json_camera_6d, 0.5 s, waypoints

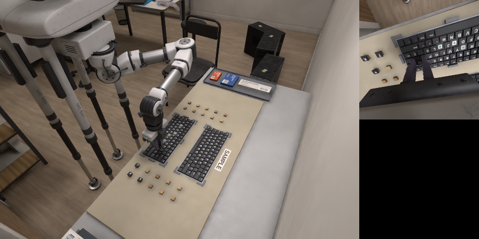R -92 111 953, 5 71 70, 55 -61 58, 17. Base. Camera 807, -5 -70 -71
{"arm": {"position": [-0.092, 0.111, 0.953], "rotation": [-0.836, -0.354, 0.419, 0.546, -0.608, 0.576], "gripper": 0.017}, "base": [0.000, 0.000, 0.000]}

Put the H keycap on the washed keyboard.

{"arm": {"position": [-0.052, 0.057, 1.027], "rotation": [-0.857, -0.335, 0.392, 0.514, -0.625, 0.588], "gripper": 0.015}, "base": [0.000, 0.000, 0.000]}
